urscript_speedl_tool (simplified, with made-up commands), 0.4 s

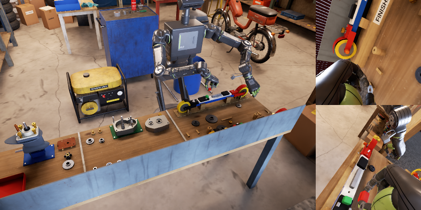R 387 907 1296, 0 100 0, 94 0 33, 9, tips 19 29 124, 18 61 126, 7 45 63, -10 43 56, -22 42 51. L 725 983 1319, 42 91 7, -15 0 99, 6, tips 18 -31 107, 18 -61 108, 6 -44 67, -10 -42 60, -21 -40 54. Base. Camera 1089, 1 64 77, 100 -1 0

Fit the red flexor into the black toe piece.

right: speedl(in_tool([0.005, -0.016, 0.015, 0.00, 0.00, 0.66]), a=5)
right: rq_move(255)
right: set_thumb([0.000, 0.000, 0.000])
right: set_index([0.000, 0.000, 0.000])
right: set_middle([0.000, 0.000, 0.000])
right: set_ring([0.000, 0.000, 0.000])
right: set_little([0.000, 0.000, 0.000])
left: speedl(in_tool([-0.002, 0.000, 0.000, 0.00, 0.00, 0.00]), a=5)
left: rq_move(247)
left: set_thumb([0.000, 0.000, 0.000])
left: set_index([0.000, 0.000, 0.000])
left: set_middle([0.000, 0.000, 0.000])
left: set_ring([0.000, 0.000, 0.000])
left: set_little([0.000, 0.000, 0.000])
set_base([0.000, 0.000, 0.000])
